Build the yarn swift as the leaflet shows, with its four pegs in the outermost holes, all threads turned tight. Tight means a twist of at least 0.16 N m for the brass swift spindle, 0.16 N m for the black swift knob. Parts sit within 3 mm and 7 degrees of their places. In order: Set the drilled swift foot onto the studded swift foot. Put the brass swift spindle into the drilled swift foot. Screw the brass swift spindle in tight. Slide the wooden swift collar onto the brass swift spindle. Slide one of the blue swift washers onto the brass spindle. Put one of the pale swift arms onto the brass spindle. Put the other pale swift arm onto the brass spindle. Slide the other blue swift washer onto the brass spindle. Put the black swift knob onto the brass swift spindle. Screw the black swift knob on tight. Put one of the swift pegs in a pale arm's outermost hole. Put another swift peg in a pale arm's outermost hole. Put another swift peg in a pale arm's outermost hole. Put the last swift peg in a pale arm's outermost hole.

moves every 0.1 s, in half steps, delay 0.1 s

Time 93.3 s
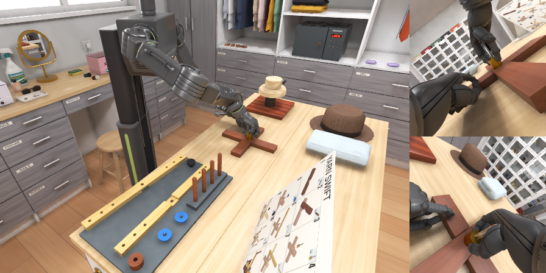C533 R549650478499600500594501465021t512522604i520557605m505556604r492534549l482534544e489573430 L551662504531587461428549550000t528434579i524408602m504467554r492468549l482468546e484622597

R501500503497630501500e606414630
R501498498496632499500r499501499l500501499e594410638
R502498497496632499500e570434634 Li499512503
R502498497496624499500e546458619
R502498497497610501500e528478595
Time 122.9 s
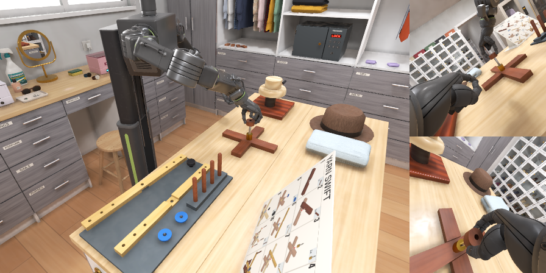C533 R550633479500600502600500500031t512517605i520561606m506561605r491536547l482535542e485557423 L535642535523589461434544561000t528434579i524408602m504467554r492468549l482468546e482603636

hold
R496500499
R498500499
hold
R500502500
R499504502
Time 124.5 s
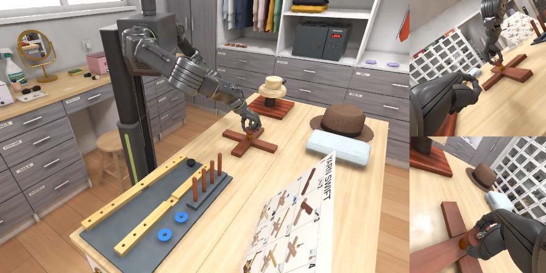C533 R550644479500600502600500500031t512517605i520561606m506561605r491536547l482535542e486563424 L535642535523589461434544561000t528434579i524408602m504467554r492468549l482468546e482603636

R497506501
hold
hold
hold
R497498501t501509498i500495499m499496499
R497494501t500503500i500498500m500499500e507492504
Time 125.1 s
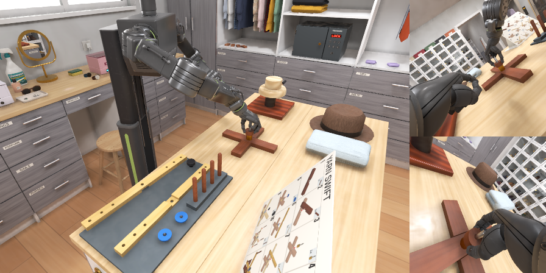C533 R549645479500600502600500500031t512518605i520561606m506561605r491536547l482535542e486564425 L535642535523589461434544561000t528434579i524408602m504467554r492468549l482468546e482603636

R497482501t500499500i500501500m500501500
R499466502t500498500i500501500
R497454501t500498500i500502500m500502500
R497450501t500498500i500502500m500502500
R497448501t500495500i500505500m500506500r500499501l500499501
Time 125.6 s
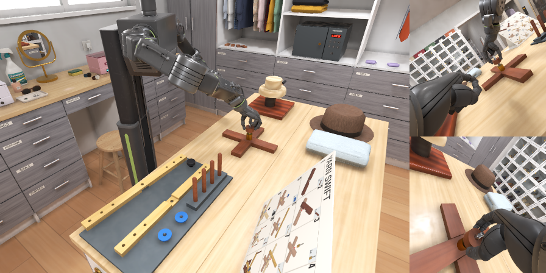C533 R549640479500600502600500500036t512515605i520563606m506563606r491536547l482535542e486561424 L535642535523589461434544561000t528434579i524408602m504467554r492468549l482468546e482603636

R497446498t500493500i500507500m500507500r500499504l501498502
R490442486499500497500r500499503l500499503
R479442470498500492500r500499506l500499503e460470466
R462446449495500478500l500499505e430480449
R448456430493500467500e404498442
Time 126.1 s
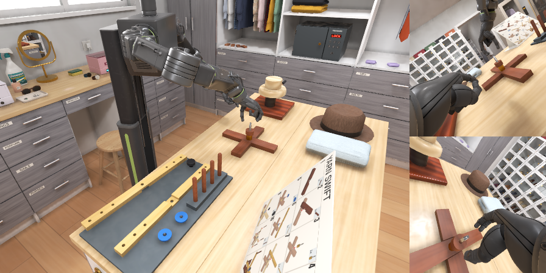C533 R548628476503600501600497500049t512508605i520570606m506570606r491534552l482533546e482555420 L535642535523589461434544561000t528434579i524408602m504467554r492468549l482468546e482603636

R437466418490500460500r500500502e384512440
R433474413487500458500e373514445
R429484403485500468500r500500501l501500501
R426488394485502483500
R423494387486502496500
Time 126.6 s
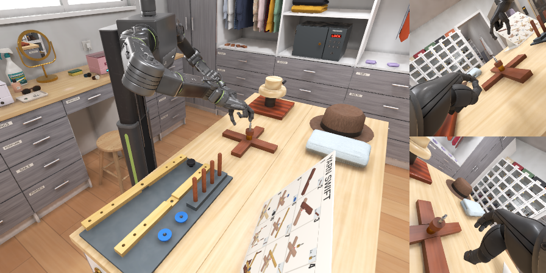C533 R535621457530595493596471502050t512508605i520571606m506571606r491534555l482532550e458556408 L534642535523589461434544561000t528434579i524408602m504467554r492468549l482468546e482603636

R423498385489504502500
R424502386492512504500
R426504387495524504500
R427508390499534502500
R429510393500542500500
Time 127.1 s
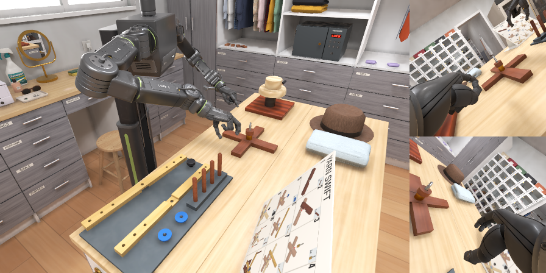C533 R519621432527595484596471495050t512508605i520571606m506571606r491534555l482532550e427555405 L534642535523589461434544561000t528434579i524408602m504467554r492468549l482468546e482603636

R429512396501546498500e425500520
R431514397501548498500e431506522
R431518397501548496500
R433520398501548496500
R431522397501550496500
